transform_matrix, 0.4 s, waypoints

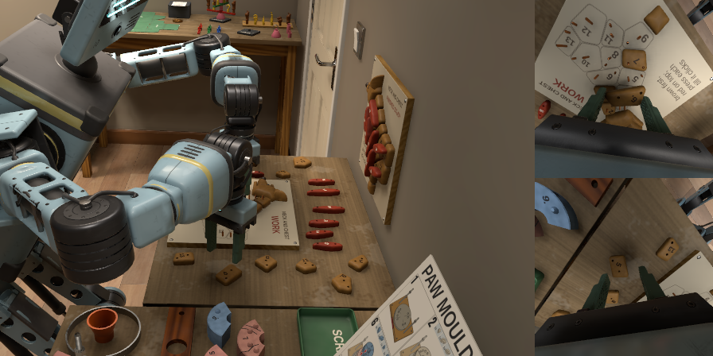R 447 -256 63, -1 1 -100, -82 58 1, 51. L 470 -2 72, 0 0 -100, -49 87 0, 62. Camera 465 -1131 695, 6 88 -47, 100 -4 6
right matrix: -0.576 -0.817 -0.008 0.447 -0.817 0.576 0.010 -0.256 -0.003 0.012 -1.000 0.063; gripper: 0.051
left matrix: -0.873 -0.488 -0.004 0.470 -0.488 0.873 -0.001 -0.002 0.004 0.001 -1.000 0.072; gripper: 0.062

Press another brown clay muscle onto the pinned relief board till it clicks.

right matrix: -0.576 -0.817 -0.006 0.450 -0.817 0.576 0.005 -0.272 0.000 0.008 -1.000 0.062
left matrix: -0.896 -0.445 -0.004 0.484 -0.445 0.896 -0.001 -0.049 0.004 0.001 -1.000 0.070; gripper: 0.052
